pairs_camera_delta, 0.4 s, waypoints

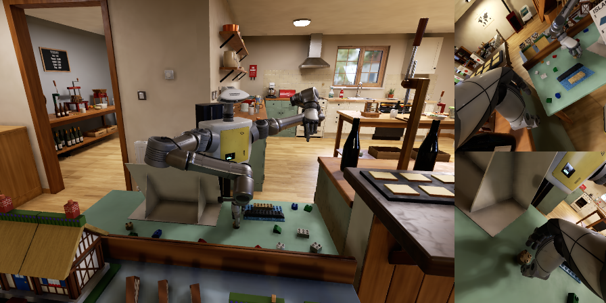R 40 303 1031, 0 95 31, -2 -31 95, 44, tips 14 20 134, 26 80 136, 7 82 135, -11 44 71. L 413 -74 1212, -1 95 31, 13 -30 95, 34, tips 13 -16 134, 16 -85 135, 7 -47 80, -11 -44 71. Base. Camera 637, 0 -95 -30

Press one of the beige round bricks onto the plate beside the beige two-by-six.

R: position x=+0 y=+12 z=+4 rotation rx=+0.0 ry=+0.0 rz=+0.0 grip=-11 thumb thumb_x=+0 thumb_y=+4 thumb_z=+0 index index_x=+0 index_y=-7 index_z=-1 middle middle_x=+0 middle_y=-8 middle_z=+0 ring ring_x=+0 ring_y=+0 ring_z=+1 | L: position x=+0 y=+0 z=+0 grip=-1 thumb thumb_x=+0 thumb_y=+0 thumb_z=+0 index index_x=+0 index_y=+0 index_z=+0 middle middle_x=+0 middle_y=+0 middle_z=+0 ring ring_x=+0 ring_y=+0 ring_z=-1 | base forward=+0 left=+0 turn_left=+0.0
